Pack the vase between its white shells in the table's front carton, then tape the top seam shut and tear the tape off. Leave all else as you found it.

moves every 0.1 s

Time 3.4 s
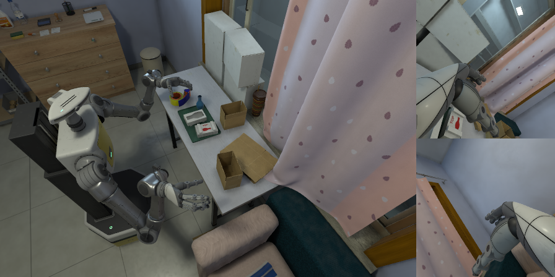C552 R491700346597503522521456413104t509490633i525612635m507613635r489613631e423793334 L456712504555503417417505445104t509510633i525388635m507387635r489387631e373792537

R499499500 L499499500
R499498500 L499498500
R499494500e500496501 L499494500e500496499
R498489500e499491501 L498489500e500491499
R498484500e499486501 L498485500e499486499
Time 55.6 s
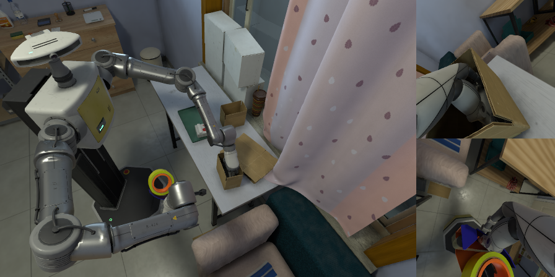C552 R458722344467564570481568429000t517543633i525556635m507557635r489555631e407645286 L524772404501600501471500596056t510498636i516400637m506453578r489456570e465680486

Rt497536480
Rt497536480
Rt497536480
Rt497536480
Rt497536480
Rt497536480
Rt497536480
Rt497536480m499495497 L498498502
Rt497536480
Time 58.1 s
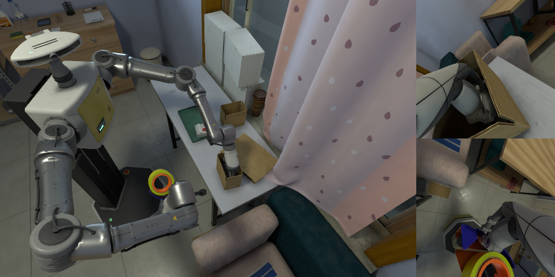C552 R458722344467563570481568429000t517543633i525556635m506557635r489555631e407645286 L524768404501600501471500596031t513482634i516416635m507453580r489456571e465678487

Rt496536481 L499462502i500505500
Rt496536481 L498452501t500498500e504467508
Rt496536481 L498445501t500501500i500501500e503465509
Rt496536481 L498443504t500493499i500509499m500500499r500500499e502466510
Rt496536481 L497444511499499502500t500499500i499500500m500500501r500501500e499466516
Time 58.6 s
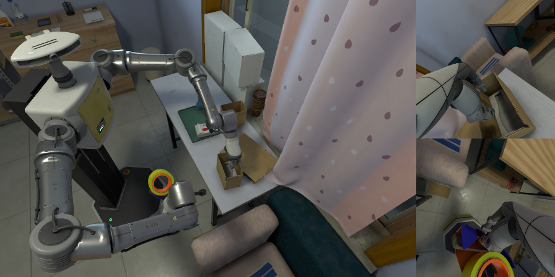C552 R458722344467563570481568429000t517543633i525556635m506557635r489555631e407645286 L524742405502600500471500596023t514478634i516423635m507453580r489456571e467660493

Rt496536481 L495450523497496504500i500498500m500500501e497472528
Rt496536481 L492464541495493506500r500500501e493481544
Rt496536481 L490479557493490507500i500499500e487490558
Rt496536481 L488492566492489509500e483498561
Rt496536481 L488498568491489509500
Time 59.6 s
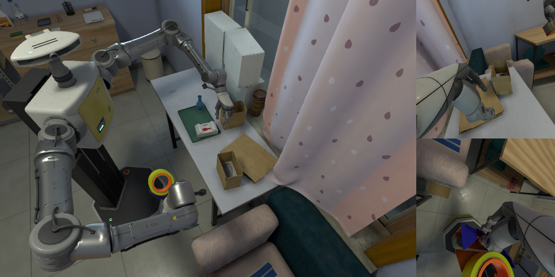C552 R458722344467563570481568429000t517543633i525556635m506557635r489555631e407645286 L513728462482594471437512577027t514479634i516419635m507453581r489457572e444652549

Rt496536481 L487501569491489510500e463513539
Rt496536481 L487501568491488509500
Rt496536481 L487502568492488509500
Rt496536481 L487502568492489509500
Rt496536481 L487501568491489509500e471507520
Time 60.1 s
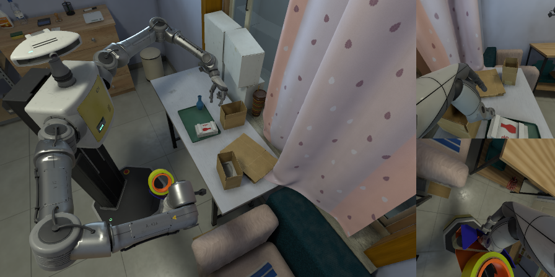C552 R458722344467564570481568429000t517543633i525556635m506557635r489555631e407645286 L505729500476583450419511558027t514479634i516419635m507453581r489457572e424657568

Rt496536481 L487501567491489509500e471512518
Rt496536481e503503501 L487501567491488509500e471522516
Rt496536481 L487502567491488509500e471526514
Rt496536481 L487503568491488509500e477527510
Rt496536481 L486505567490489510500e482533506
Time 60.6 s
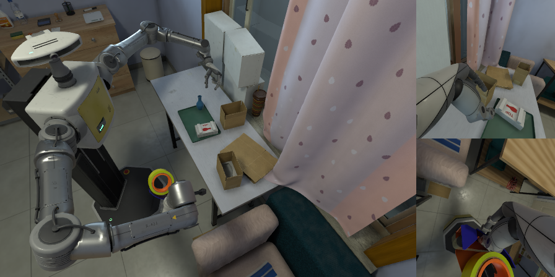C552 R458722345467564570481568429000t517543633i525556635m506557635r489555631e407646286 L499729535477570432407505537027t514479634i516419635m507453581r489457572e407666577

Rt496536481 L488512561487490510500e489542500
Rt496536481 L491526547482492510500e505554489
Rt496536481 L494535530479495510500e520561478
Rt496536481 L496538514479498508500e532557469
Rt496536481 L498536503482500506500e539545462
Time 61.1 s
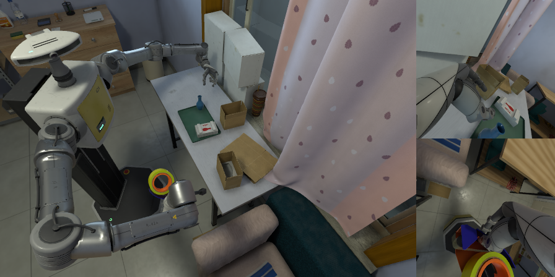C552 R458722345467564570481568429000t517543633i525556635m506557635r489555631e407646286 L496742554476540411404501526027t514479634i516419635m507453581r489457572e410692570

Rt496536481 L499526498487501504500
Rt496536481 L497516496492501503500
Rt496536481 L496507495496501502500
Rt496536481
Rt496536481
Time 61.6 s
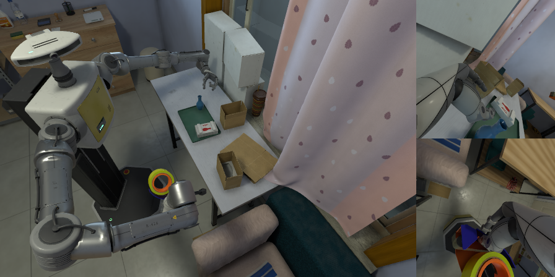C552 R458722345467564570481568429000t517543633i525556635m506557635r489555631e407645286 L495748553474529408404500527027t514479634i516419635m507453581r489457572e423699559

Rt496536481
Rt496536481
Rt496536481
Rt496536481 L498498497
Rt496536481 L498498496
Rt496536481
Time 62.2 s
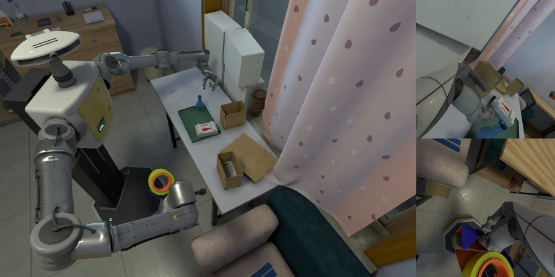C552 R458722345467564570481568429000t517543633i525556635m506557635r489555631e407646286 L495748552474529408404500527027t514479634i516419635m507453581r489457572e422699560

Rt496536481
Rt496536481
Rt496536481
Rt496536481 L494503498
Rt496536481 L488509496
Rt496536481 L481516493
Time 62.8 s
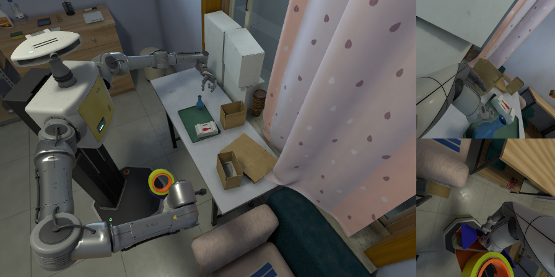C552 R458722345467564570481568429000t517543633i525556635m506557635r489555631e407646286 L492751551474529408404500527027t514479634i516419635m507453581r489457572e418701561

Rt496536481 L477520491
Rt496536481 L476521491e473518506
Rt496536481 L478519490e476516503
Rt496536481 L483515488
Rt496536481 L489510487
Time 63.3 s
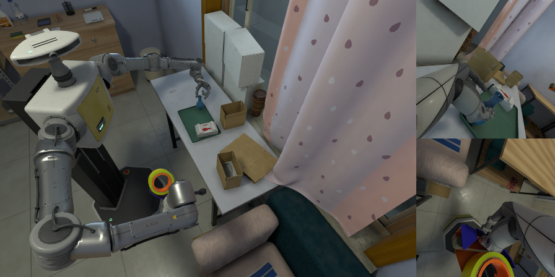C552 R458721345467564570481568429000t517543633i525556635m506557635r489555631e407645286 L483761546474529408404500527027t514479634i516419635m507453581r489457572e404709565

Rt496536481 L493506486
Rt496536481 L494504485t500499500
Rt496536481 L496502489t501495500i500504500
Rt495536481 L497500496t501494500i500505500
Rt495536481 Lt501495500
